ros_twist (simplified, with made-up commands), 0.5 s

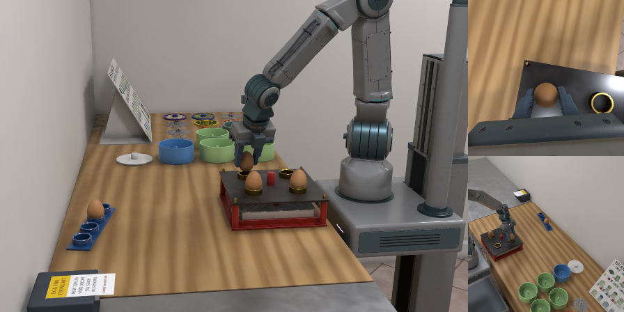R 397 -22 126, 9 -37 -93, -97 -26 0, 42. Base. Camera 672 1470 609, -15 -94 -30, -99 15 2

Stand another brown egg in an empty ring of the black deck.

twist: {linear: {x: 0.000, y: 0.000, z: -0.017}, angular: {x: 0.00, y: 0.00, z: 0.00}}
gripper: {position: 0.040}
cmd_vel: {linear: {x: 0.000, y: 0.000}, angular: {z: 0.000}}
